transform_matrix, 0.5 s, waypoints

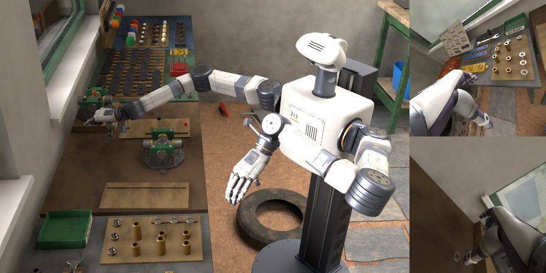R 559 -769 62, 13 -51 -85, 74 -52 42, 71, tips 15 -12 123, 15 104 124, 6 44 74, -10 40 66, -21 39 60. L 476 73 220, 0 0 -100, -100 0 0, 96, tips 15 12 123, 21 -106 124, 4 -106 125, -13 -107 122, -28 -104 102. Base. Camera 1245 862 1085, -53 -67 -52, -79 61 1
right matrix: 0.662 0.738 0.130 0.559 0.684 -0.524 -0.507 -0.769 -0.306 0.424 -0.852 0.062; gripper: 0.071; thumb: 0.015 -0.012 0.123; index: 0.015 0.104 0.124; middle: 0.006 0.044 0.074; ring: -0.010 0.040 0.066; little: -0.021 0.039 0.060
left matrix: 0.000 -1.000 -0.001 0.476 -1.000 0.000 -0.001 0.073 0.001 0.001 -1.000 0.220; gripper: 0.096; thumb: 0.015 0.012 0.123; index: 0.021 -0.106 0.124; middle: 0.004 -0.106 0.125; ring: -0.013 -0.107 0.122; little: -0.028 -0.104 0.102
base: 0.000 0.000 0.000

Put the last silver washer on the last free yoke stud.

right matrix: 0.789 0.615 0.013 0.538 0.593 -0.755 -0.278 -0.759 -0.161 0.227 -0.960 0.071; gripper: 0.028; thumb: 0.016 0.018 0.107; index: 0.016 0.073 0.108; ring: -0.009 0.040 0.066
